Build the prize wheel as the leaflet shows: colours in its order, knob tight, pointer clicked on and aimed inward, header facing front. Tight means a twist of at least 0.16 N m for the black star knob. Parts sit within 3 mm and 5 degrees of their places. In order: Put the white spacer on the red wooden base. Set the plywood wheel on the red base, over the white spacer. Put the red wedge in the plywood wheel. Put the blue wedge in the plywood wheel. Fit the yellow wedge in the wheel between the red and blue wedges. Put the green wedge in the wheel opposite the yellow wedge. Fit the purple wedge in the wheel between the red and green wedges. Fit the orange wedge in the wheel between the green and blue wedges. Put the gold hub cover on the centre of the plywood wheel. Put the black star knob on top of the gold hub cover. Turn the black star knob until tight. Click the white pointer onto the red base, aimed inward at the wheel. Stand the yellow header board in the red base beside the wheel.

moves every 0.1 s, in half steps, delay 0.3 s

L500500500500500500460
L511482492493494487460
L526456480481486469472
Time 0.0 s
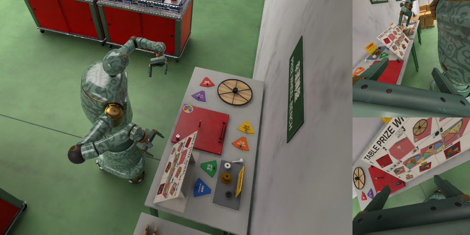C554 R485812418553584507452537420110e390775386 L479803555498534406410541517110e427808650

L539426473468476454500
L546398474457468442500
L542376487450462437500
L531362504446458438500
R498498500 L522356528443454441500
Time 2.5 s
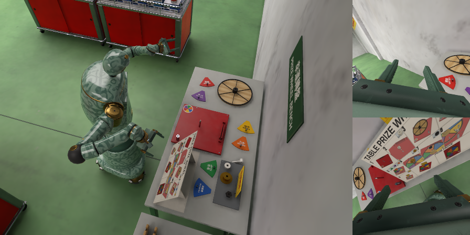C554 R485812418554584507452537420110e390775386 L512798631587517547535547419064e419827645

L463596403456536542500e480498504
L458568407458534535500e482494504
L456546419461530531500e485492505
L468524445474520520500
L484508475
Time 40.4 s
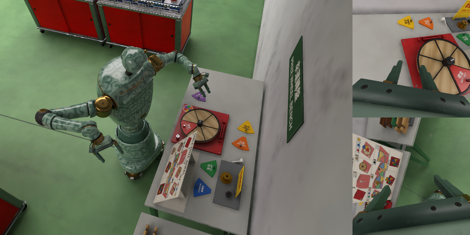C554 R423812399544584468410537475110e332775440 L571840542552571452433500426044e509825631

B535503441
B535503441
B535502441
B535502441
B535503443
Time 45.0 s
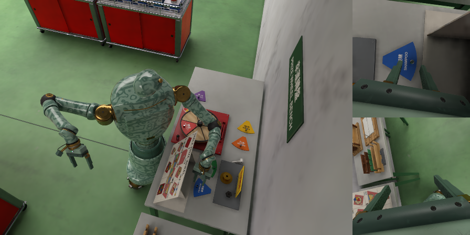C554 R386812385520584450411537526110e330775468 L548867386484593466409500542044e575835472

L496522495
L497512497
L499506498500500500460
L499502498500500500460
L500502500500500500477
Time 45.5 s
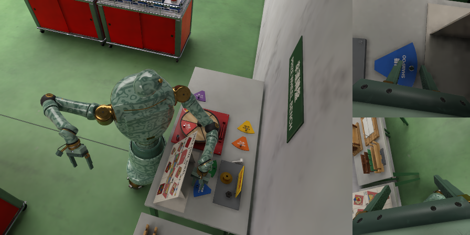C554 R386812385520584450411537526110e330775468 L546876383484593466409500542044e571840471

hold
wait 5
L503476501
L507450502
L524432502e519474493
L540430505
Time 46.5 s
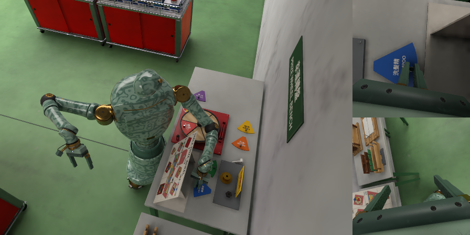C554 R386812385520584450411537526110e330775468 L546876383484593466409500542011e571840471

L555438506
L566446507
L565460509
L558470507
L534484505
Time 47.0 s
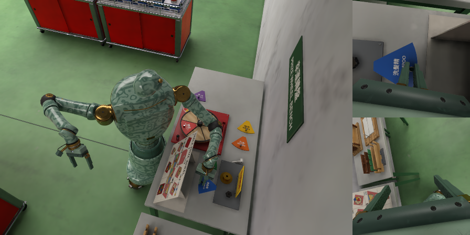C554 R386812385520584450411537526110e330775468 L554861384484593466409500542011e576833470

hold
L500500500
L500500500
hold
R501494502e501486504 L501492502e501492502
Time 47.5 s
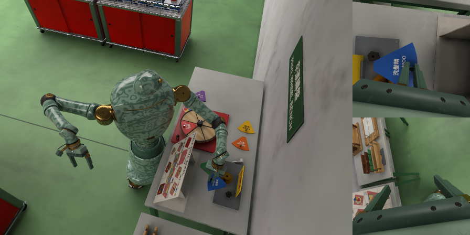C554 R386812385520584450411537526110e330775468 L565854385484593466409500542011e581828472

R499484503e503466508 L499482503e501478504
R499472503e501452508 L499470503e500462506
R499464503e499444504 L501462502498500501500e498452507
R499454503e499440504 L500452500e498446505
R501448502e499440504 L500448500e499444503
R501452502e499446503 L500452500e496448501
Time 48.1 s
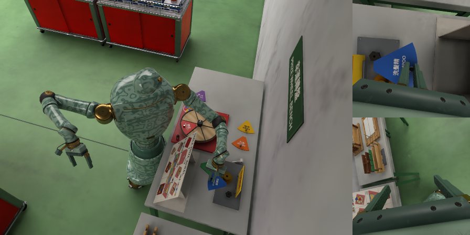C554 R386809385520584450411537526110e330769469 L565851386484593466409500542011e581823473

R500458500e496452501 L501456502e495452504
R500460500499500498500e496454501 L499458503e492456503
R500458500e496452501 L498456501499500498500e492454503
R499456503e496452499 L500456500e494452502
R499458503e497452499 L500458500e494452502
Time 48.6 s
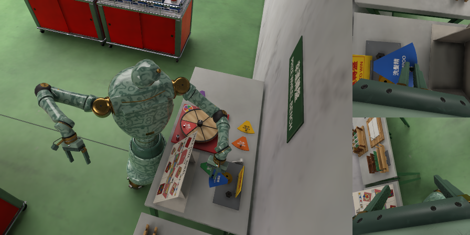C554 R386796385520584450411537526110e330754470 L565839386484592466409500542011e580810473

R500458500e497452499 L500458500e494454502
R500460500e497454497 L500460500e494456502
R500460500e497456497 L500460500e494456502
R500458500e497454497 L501458502e494456502
R500460500e497454497 L501460502e494456502
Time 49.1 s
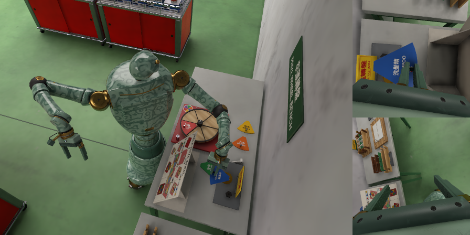C554 R386785385521584450411537526110e329741470 L565828386484593465409500542011e578797474

R501460502e497454499 L501460502e494454502
R501458502e497452499 L500460500e494454500
R500456500e499452498 L500456500e494454500
R500456500e499452498 L500456500e496454499
R500458500e499454498 L500458500e496456501
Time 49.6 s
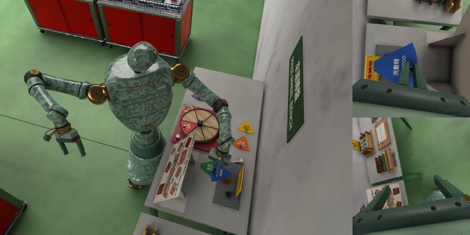C554 R386774385521584450411537526110e329729469 L565817386484593465409500542011e577785475

R500458500e499452498 L500458500e496456499
R500460500e499452498 L501458502e494456500
R498462501e499450498 L501462502e494456502
R498468501e499452496 L498468501e494458502
R501478502e501462497 L498478501e497470499
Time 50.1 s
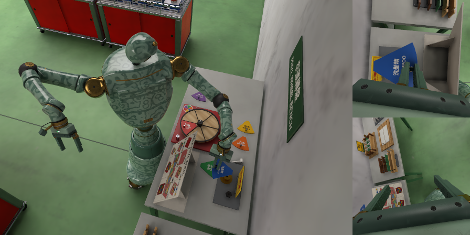C554 R386763385521584450411537526110e328716469 L565806385484592465409500542011e575773475

Re504478501
R500496500
hold
hold
hold
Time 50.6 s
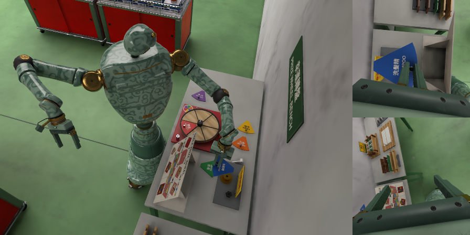C554 R386757385521584450411537525110e329706468 L565799385484593465409500542011e574764475

L500498506500496500500
L505510526501482502500
L510528552500468500500
R501498502501500502500 L514546578500456500500
L519558597502448499500
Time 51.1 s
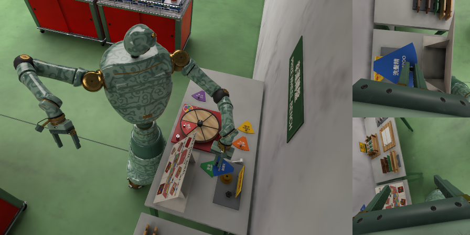C554 R386756385521584450411537525110e329706468 L565799386485593465409500541011e574765476

L522564605503444501500
L520568605501440502500
L520568605500436500500
L522570607502430499500
L523570608502424499500
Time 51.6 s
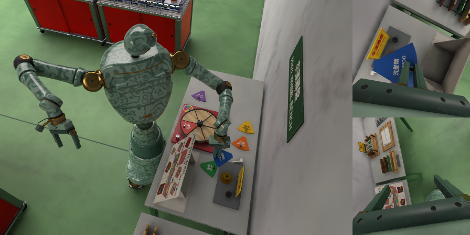C554 R386756385520584450411537526110e329705468 L569812406500593462400500501011e582769498

L523570608500420500500
L520568607500414500500
L518568606502408499500e487518541
L517566602502404499500
L513562597502404499500
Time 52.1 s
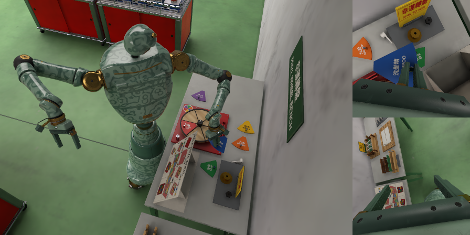C554 R386756385520584450411537526110e329705468 L575831434523593470420500440011e584769520

L509560592502402499500
L506556583502404499500
L501550570502412499500
L497544558500424500500
L494536544500440500500
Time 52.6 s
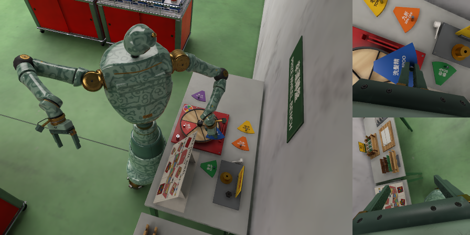C554 R386756385520584450411537526110e329705468 L579848461538593498495500400011e580774528

L493530530500458500500
L495518515500476500500
hold
L500500500
hold
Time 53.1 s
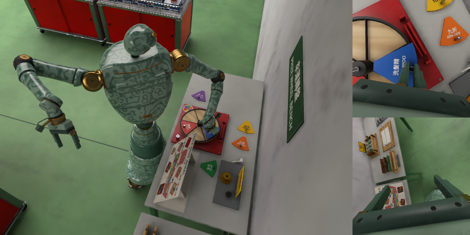C554 R386756385520584450411537526110e329705468 L579860476532593521555500416011e576780529

L500500500
L494506500500502500500
L490514501
L494516502502502499500
L498514501
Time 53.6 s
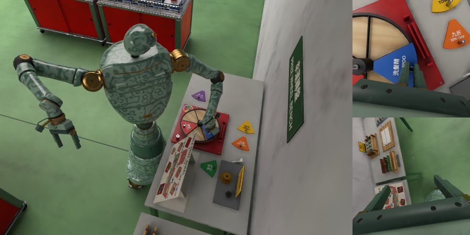C554 R386756385520584450411537526110e329705468 L578861476531593522558500418011e576780529

L500510500
L500508500
L500506500
L500504500
hold
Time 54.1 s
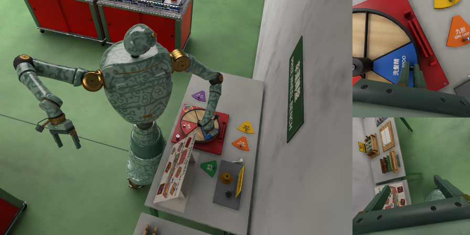C554 R386756385520584450411537526110e329705468 L577864476531592522557501418011e574783528

hold
L500498500500500500533
hold
L500494500
L502490499
L503476497498504501500
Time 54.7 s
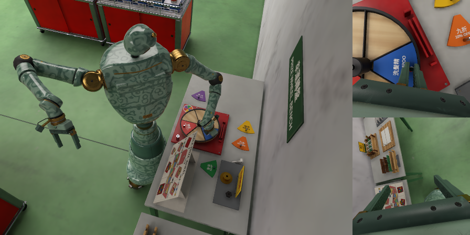C554 R386756385520584450411537526110e329705468 L577865476531592522557501418013e574783528

L508462493499512503500
L530458488501538502500
L556458485501564502500
L573468485498580501500
L582476486498590501500
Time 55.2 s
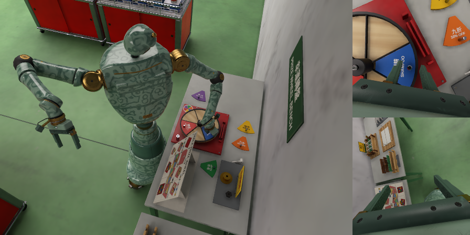C554 R386756385520584450411537526110e329705468 L578860475531593520553500415044e576780529

L588484492499592498500
L594488497499590496500
L602494502495588493500
L609500509493584492500
L607506520490568491500
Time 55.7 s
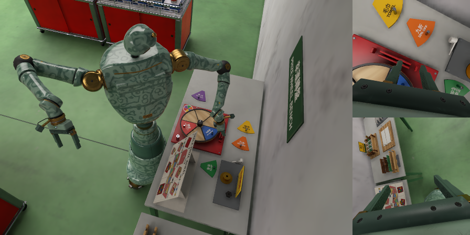C554 R386756385520584450411537526110e329705468 L597853472537593495484501401044e584762535

L599508529490550491500
L591510542487530488500
L581514556484508484500
L551518554485494488500
L520516544490486491500
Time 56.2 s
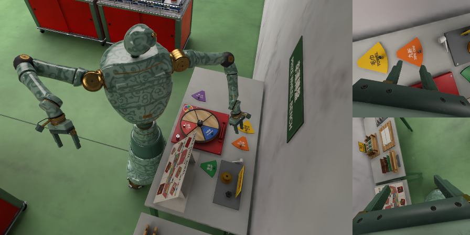C554 R386756385520584450411537525110e329705468 L624853475530589466426500432044e587751538

L507512538493482492500
L507510538493480492500e474530541
L502512537493478492500e471532540
L493518541492474490500e458546549
L486520545495474491500e448552552
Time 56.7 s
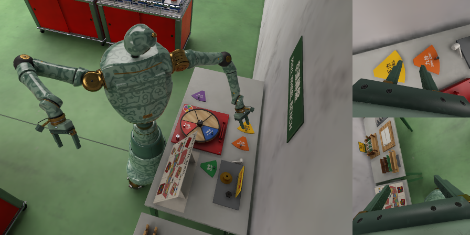C554 R386756385520584450411537526110e329705468 L635857487541581459429500430044e583755544

L491510529496484495500e463536534
L497502510e484514514
Le498504501
hold
L499500498
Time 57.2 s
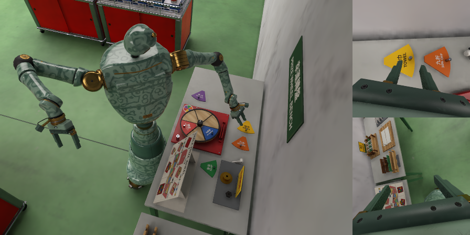C554 R386756385520584450411537526110e329705468 L634861498554576464444500417044e574765555

hold
hold
hold
L497500499
hold
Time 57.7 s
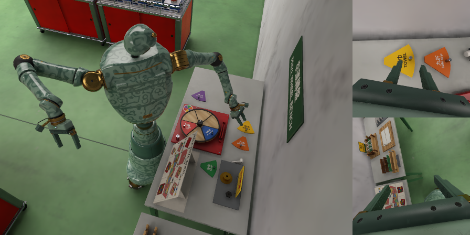C554 R386756385520584450411537526110e329705468 L634861498554576464444500417044e573766556

hold
L502500499
L511512494499498498500
L521526488
L528536484
L532538482499500498500
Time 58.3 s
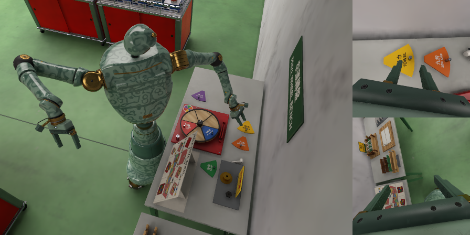C554 R386756385520584450411537526110e329705468 L634861497554576464444500417044e573766556

L528538484
L523534488
L518528490
L514522491
L509512495
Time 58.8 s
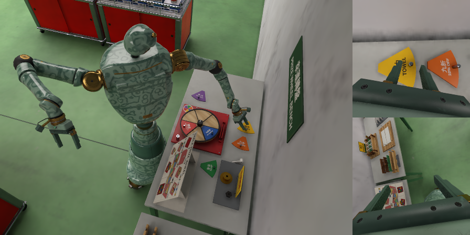C554 R386756385520584450411537526110e329705468 L641870493555575464445500417044e573776546

L504506499502500499460
L502504499500500500460
L502504499500500500461
hold
hold
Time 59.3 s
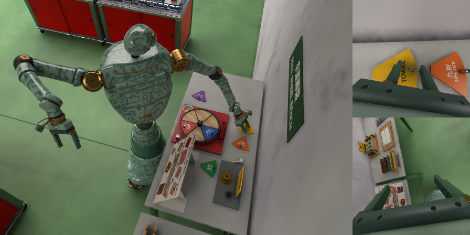C554 R386756385520584450411537526110e329705468 L644875492555575464445500417038e573780539

hold
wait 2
L496474499
L487446498
L461428490500498500500
L433426483
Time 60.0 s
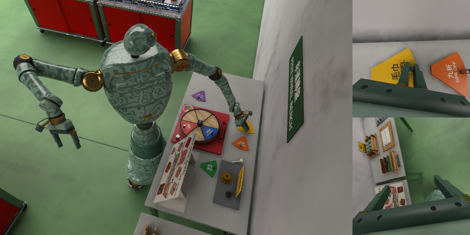C554 R386756385520584450411537526110e329705468 L644875491555575464445500417011e573780538

L410436474
L394448469
L387460467e478494540
L385468468
L381474467
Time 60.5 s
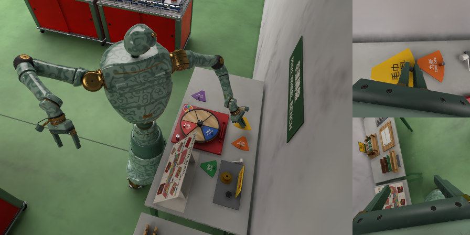C554 R386756385520584450411537526110e329705468 L631859488556575465446501416011e575767552

L378480466498498501500
L380486466
L382488465
L380494466500500500500
L381500467
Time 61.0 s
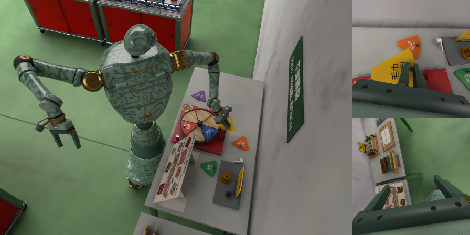C554 R386756385520584450411537526110e329705468 L600851480556575465446501416011e567770560

L378506466
L383514469498498501500
L399524472
L418534478
L444542486
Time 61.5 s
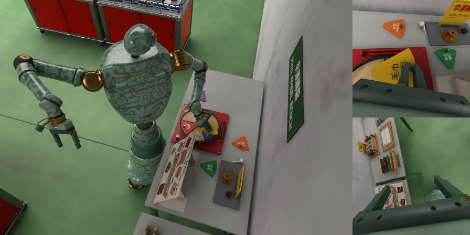C554 R386756385520584450411537526110e329705468 L568850471556575465447501415011e550789559

L470542493
L489528498
hold
hold
hold
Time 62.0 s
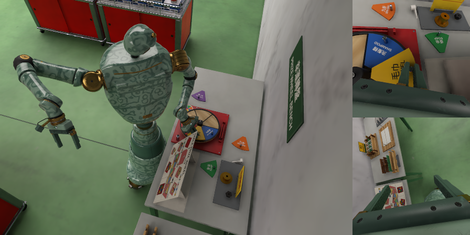C554 R386756385520584450411537526110e329705468 L549860466557575466448500415011e535800553

hold
hold
L503500501
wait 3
L505500507502500499500
L506502513501498497500
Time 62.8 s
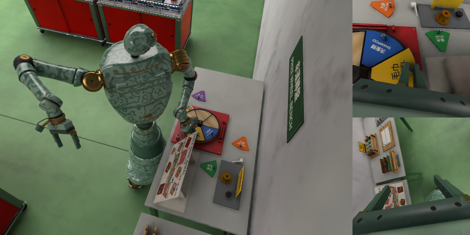C554 R386756385520584450411537526110e329705468 L549861466556575465448500415011e535800553

L506504513501498497500
L503506508
L501510502
L500512500
L500510500
L500508500
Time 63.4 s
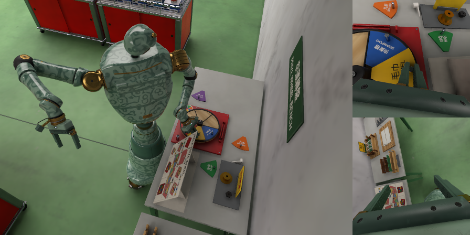C554 R386756385520584450411537526110e329705468 L550862468558575467448502414011e535800554

L498508501
L498508501
hold
hold
hold
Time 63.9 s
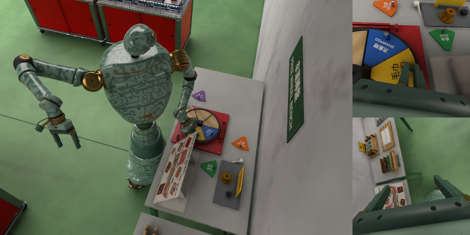C554 R386756385520584450411537526110e329705468 L550864468558574467448503414011e535800553

L500488500
L500474500
L502476499
L500490500
hold
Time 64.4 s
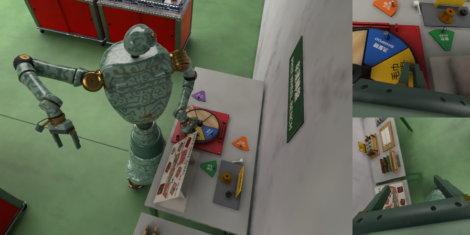C554 R386756385520584450411537526110e329705468 L550863468558575467449502414011e535800553

hold
L498502501501498502500
L496506501
L498510501
L500512500
L500512500
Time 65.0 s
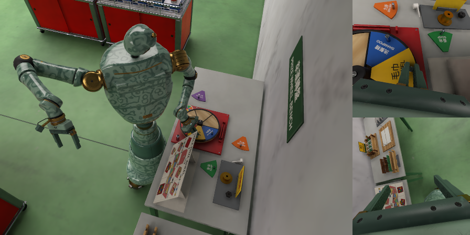C554 R386756385520584450411537526110e329705468 L550861468557575467449501414011e535800554

L500510500
L501506502
L500504500
hold
L500500500
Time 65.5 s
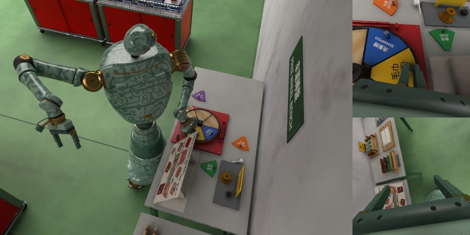C554 R386756385520584450411537526110e329705468 L550864468557575467449501414011e535800553

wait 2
L501498502500500500533
L501496502
L499494503
L499492503
L501480508
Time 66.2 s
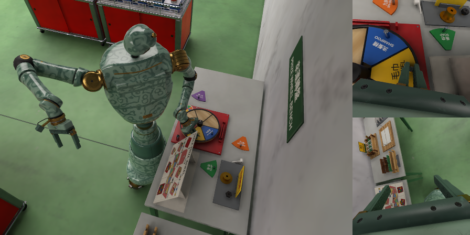C554 R386756385520584450411537526110e329705468 L550864468557575467449501414016e535800553

L505466513500502500500
L527456518501508504500
L555456517502518506500
L573462491504530505500
L578472458504540505500
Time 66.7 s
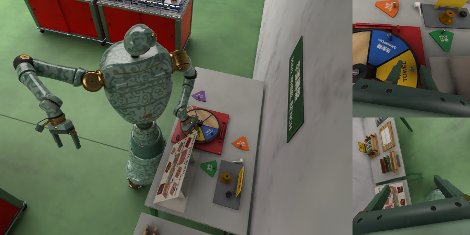C554 R386756385520584450411537526110e329705468 L550860470557575467449501414044e536798556

L574482421504548505500
L564492397503552503500e596456428
L550500383501550502500e567480419
L536508379498548501500e544500415
L524518381496544499500
